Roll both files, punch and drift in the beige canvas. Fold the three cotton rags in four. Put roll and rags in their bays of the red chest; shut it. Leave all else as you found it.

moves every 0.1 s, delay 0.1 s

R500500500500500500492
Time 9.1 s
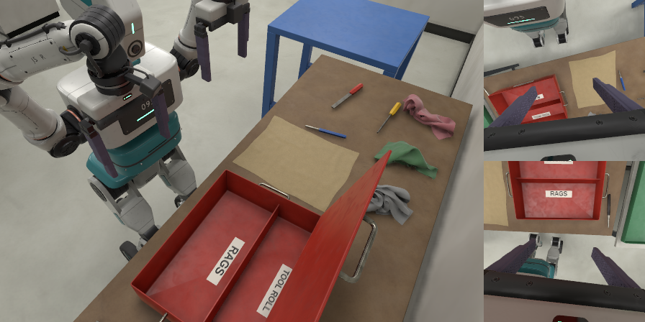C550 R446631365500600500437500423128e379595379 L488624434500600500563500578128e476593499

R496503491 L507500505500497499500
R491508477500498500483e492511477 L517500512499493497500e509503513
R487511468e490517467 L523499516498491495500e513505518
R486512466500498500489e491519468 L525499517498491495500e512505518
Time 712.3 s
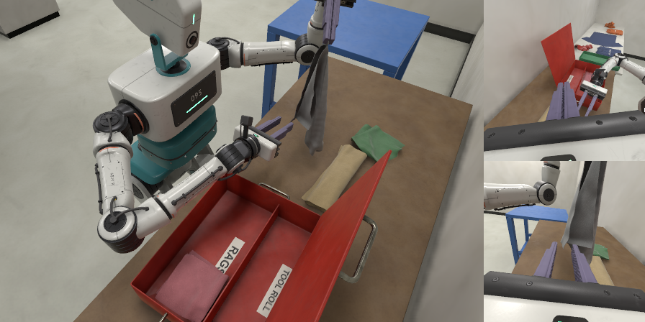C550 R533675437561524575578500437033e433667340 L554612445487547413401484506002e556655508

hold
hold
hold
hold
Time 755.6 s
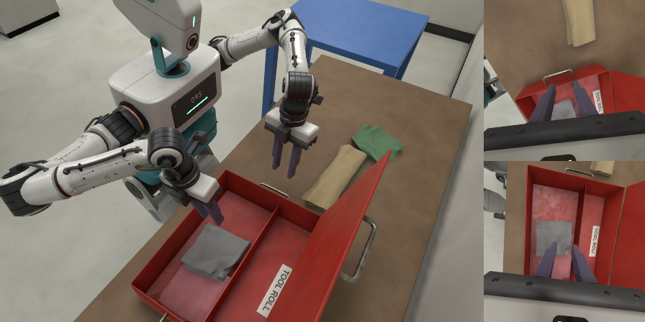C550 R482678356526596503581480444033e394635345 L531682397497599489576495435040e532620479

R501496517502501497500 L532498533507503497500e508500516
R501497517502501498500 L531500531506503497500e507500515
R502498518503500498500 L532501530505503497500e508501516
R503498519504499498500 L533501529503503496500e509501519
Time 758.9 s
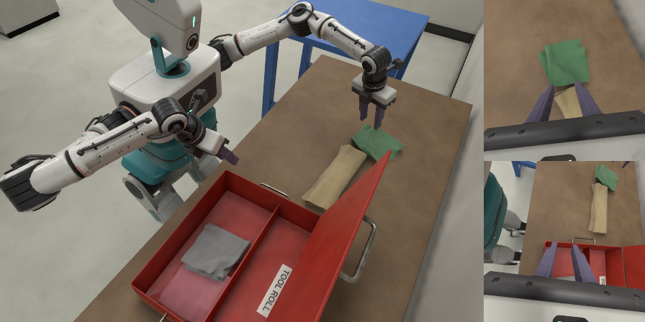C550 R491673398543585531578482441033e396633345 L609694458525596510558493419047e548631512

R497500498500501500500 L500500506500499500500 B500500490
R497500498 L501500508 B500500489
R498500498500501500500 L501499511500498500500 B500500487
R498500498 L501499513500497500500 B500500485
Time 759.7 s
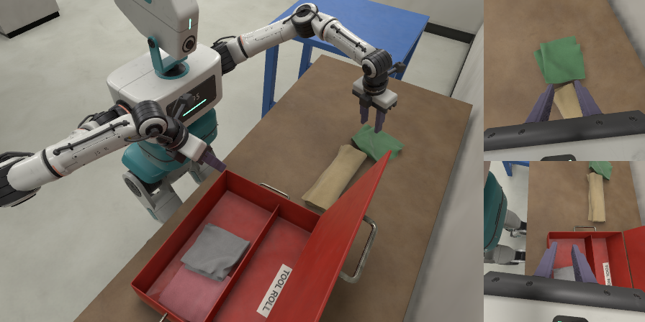C550 R483673392546585526571482432033e385634349 L608693453526596510556494417047e552631510

R499500499 L502500523500496500500e498498517 B500500478
R498500499 L502500524500496500500 B500500478
R499499499500501500500 L502500525500496500500 B500500477
R499499500 L503500527500495500500 B500500477
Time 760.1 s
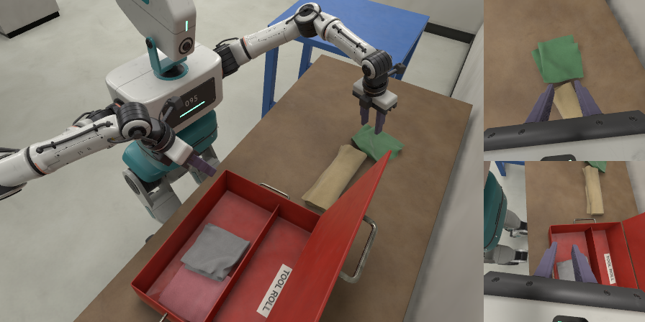C550 R476673389548585522566482427033e375635352 L608694452526596509555493417047e554631511

L503500527500495500500 B500500477
L502500527500496500500 B500500477
L503500527501496500500 B500500478
R501501500 L503500527501495501500 B500500479
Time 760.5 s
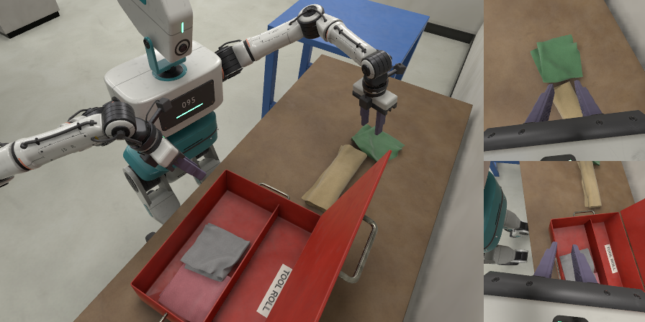C550 R471673386549585519561482423033e367635357 L608694451526596509555493417047e557633512

L503500527500495500500e498502520 B500500480
R501500501500499500500 L502500526500496500500 B500500480
R501500501 L502500524500496500500 B500500482
R502500500 L502500522500496500500 B500500484
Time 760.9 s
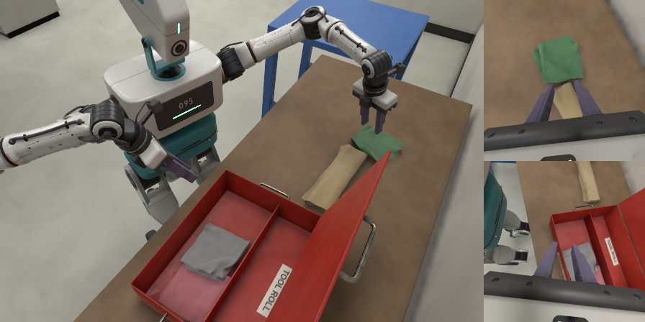C550 R465673384551585516556482419033e360635361 L608693452526596509555493417047e559634513

R503500500 L502500522501497500500 B500500486
R502500501500499500500 L502500520501497500500 B500500487
R502500501 L502500517500497500500 B500500489
R503500501500499500500 L501500515500497500500 B500500492
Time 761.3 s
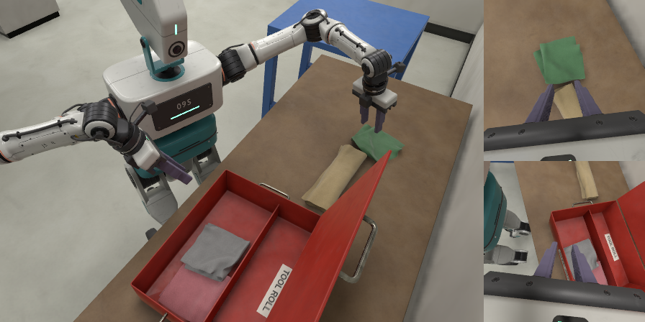C550 R462673383551585514553482417033e356634365 L608694454526596510556493417047e560637515

R503500501 L501500513 B500500494
R503500501500499500500 L501500511500498501500 B500500496
R503500501 L501500508
R503500501500499500500 L501500506500499500500
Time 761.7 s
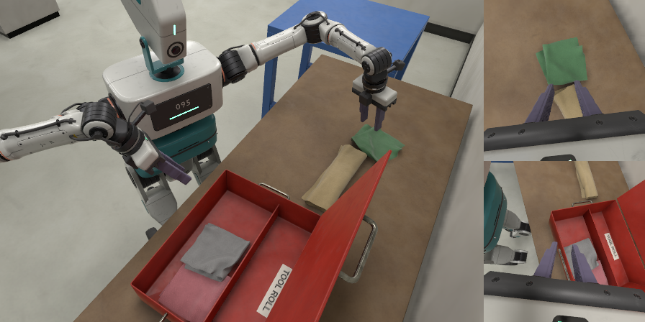C550 R462673383551585514553482417033e355633366 L609694456525596510557493418047e561640517

R503500501 L500500505
L500500503
hold
hold
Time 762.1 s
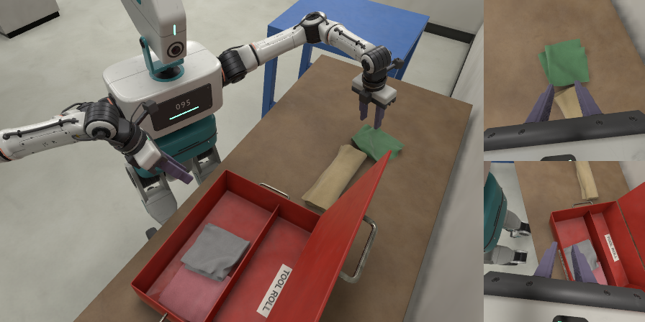C550 R463673383551585514553482417033e356633365 L609694458525596510558493419047e561641518

L511509500501500500500e503505495
L523518500502500500500e507511489
L532525499502501500500e508514486
L536527499502501500500
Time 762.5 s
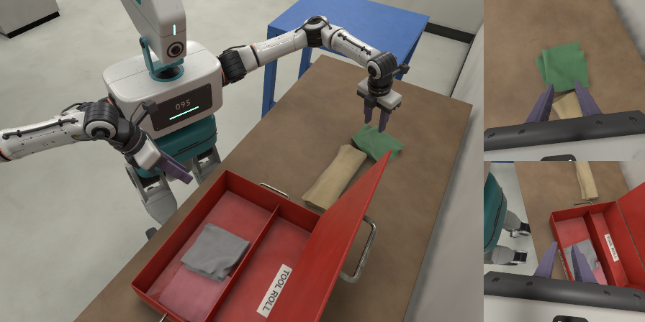C550 R463673383551585514553482417033e356633365 L615699458525596512558495418047e562643516

L537528500
L538529499502500499503e507512475
L537529499502501499500
L535527499502501499500
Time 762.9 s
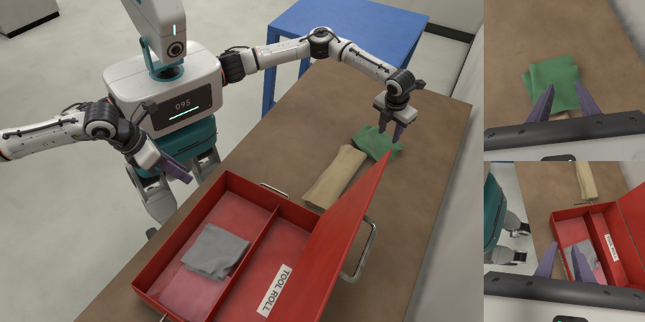C550 R463673383551585514553482417033e356633365 L630710458524596515557498418047e566648506

L529521499
L522516499501501498500
L513508499
hold
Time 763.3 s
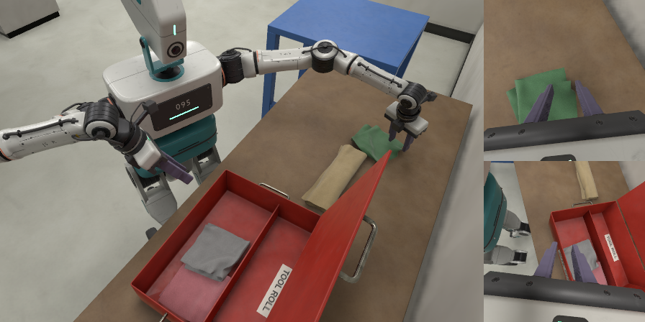C550 R463673383551585514553482417033e356633365 L643721458525595517556500417050e567653493

hold
hold
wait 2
L501500500
L502500501
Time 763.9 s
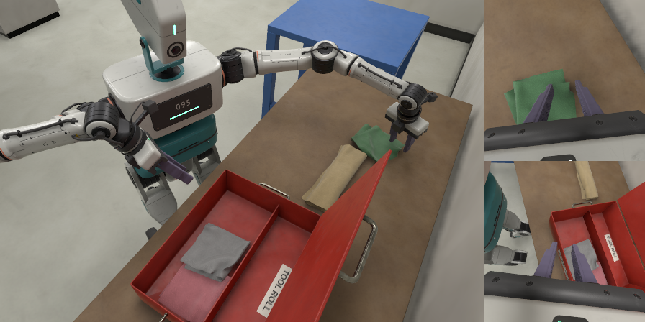C550 R463673383551585514553482417033e356633365 L643720457526595517556499417050e567653493

hold
hold
hold
L501503499501500501500
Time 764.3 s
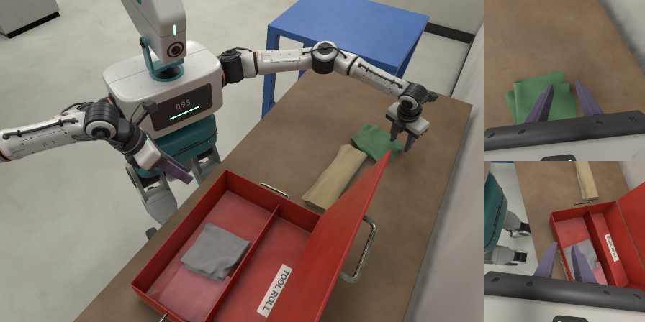C550 R463673383551585514553482417033e356633365 L644720458526595517556499417050e567653492

L502506499502500501503
L502508499502500501500
L502508500
L502507501
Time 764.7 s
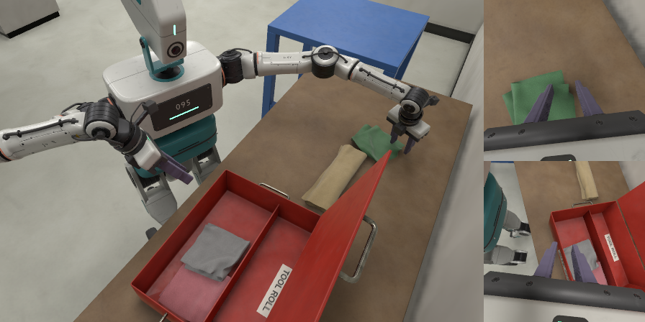C550 R463673383551585514553482417033e356633365 L645723457525595519556502417050e567655488

L502506501500500500503
L501506500
L501505500
L500503500
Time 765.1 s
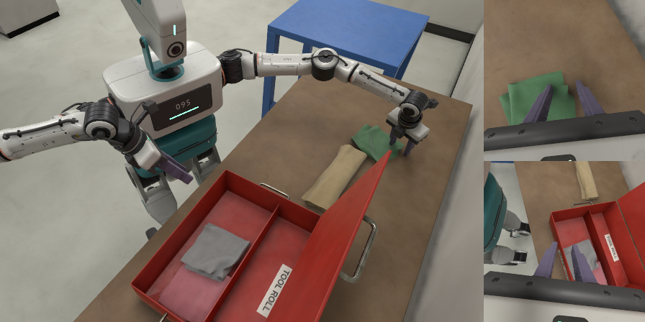C550 R463673383551585514553482417033e356633365 L645726458524595519556502417053e567656487

L500503500
hold
L500503500500500500492
hold
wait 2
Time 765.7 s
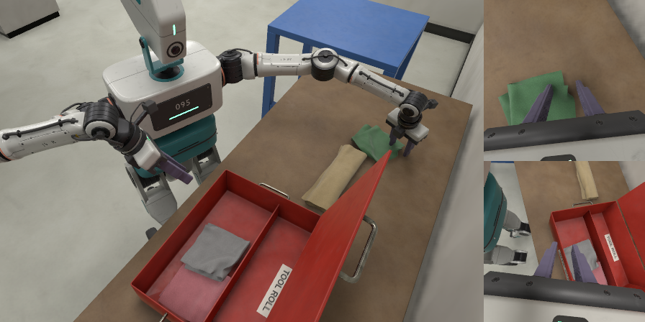C550 R463673383551585514553482417033e356633365 L645726458525595520556503417051e567657487

hold
hold
L501503500500500500493
hold
hold
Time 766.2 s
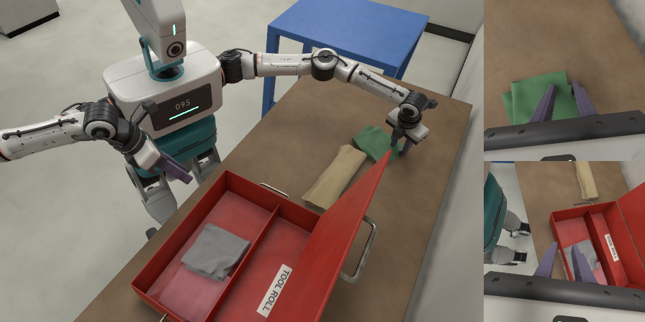C550 R463673383551585514553482417033e356633365 L645726458524595520556503417038e567657487

L501503499499500500493
hold
L501503500500500500497
hold
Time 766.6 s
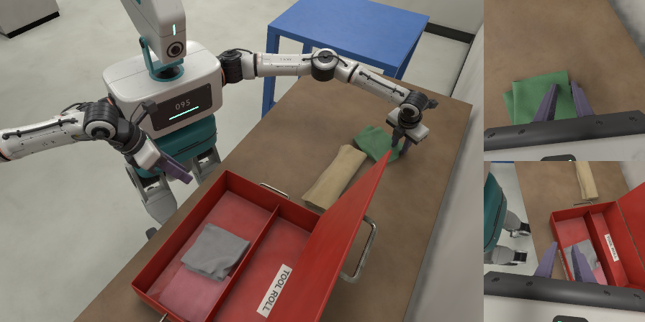C550 R463673383551585514553482417033e356633365 L645726458524595520556503417032e567657487

hold
L501503499499500500495
hold
hold
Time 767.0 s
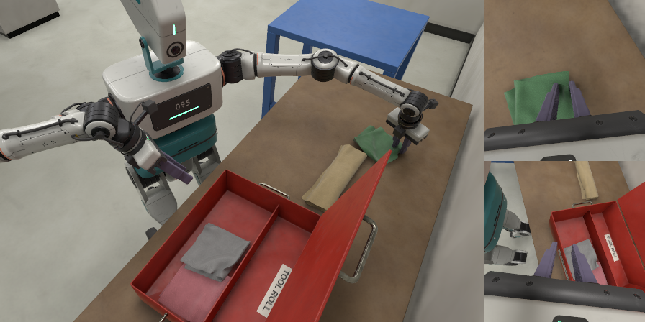C550 R463673383551585514553482417033e356633365 L645726458524595520556503418024e567657486

L500503500500500500492
hold
hold
L500503500500500500493
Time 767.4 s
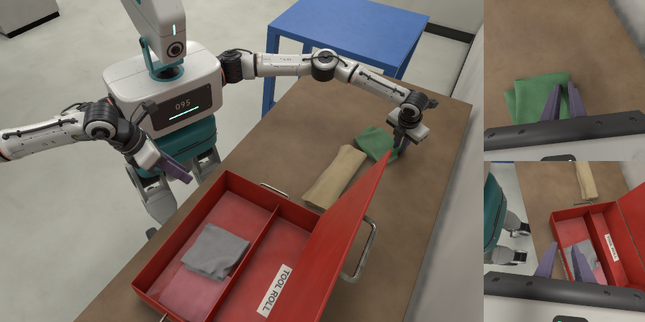C550 R463673383551585514553482417033e356633365 L645726458524595520557503418017e567657487

hold
hold
L500503500500501500494
L500503500500501500494
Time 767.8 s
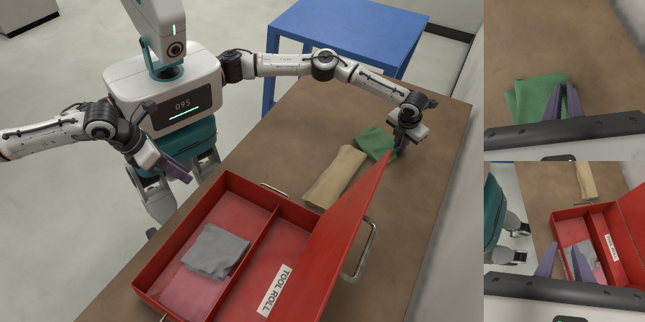C550 R463673383551585514553482417033e356633365 L645726458524595520557503418012e567657487

L501503500500500500495
L501503500500500500495
L500503500
hold
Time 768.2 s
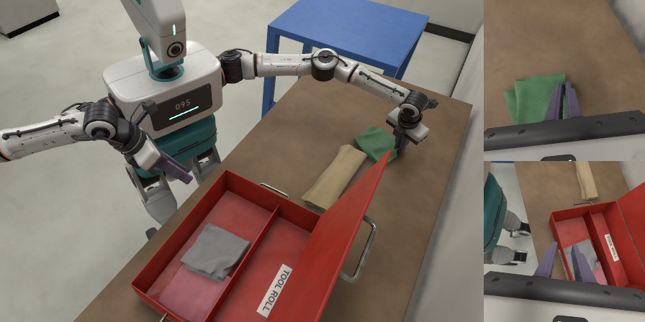C550 R463673383551585514553482417033e356633365 L645726458525595520556503417007e567657487

L500502501
hold
L500501500
L498496500
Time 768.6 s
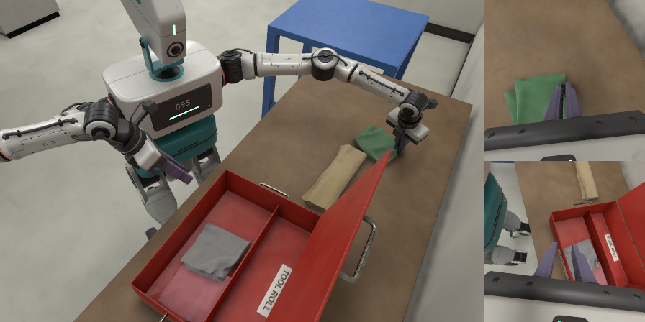C550 R463673383551585514553482417033e356633365 L645726458525595520556503417007e567657487

L496491500
L494486499
L493483498
L493483498
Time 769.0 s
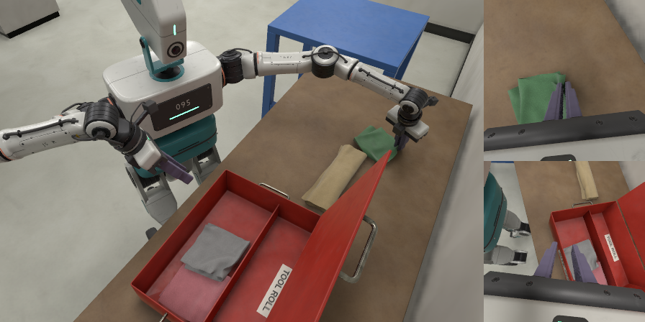C550 R463673383551585514553482417033e356633365 L644722457525595520556503417007e567654489

L493484500e499489505
L494486500
L495489499
L498495500
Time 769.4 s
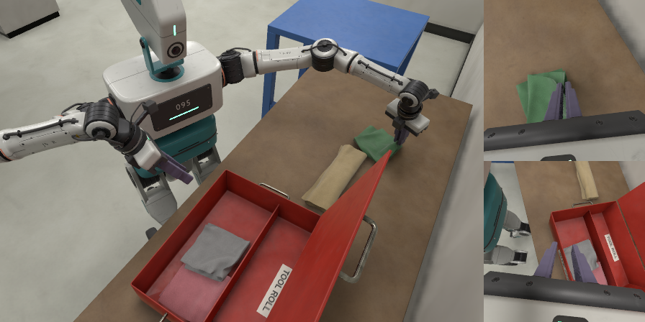C550 R463673383551585514553482417033e356633365 L641716457525595520556502417007e567650492

L500498500
hold
L500500499
L500499500
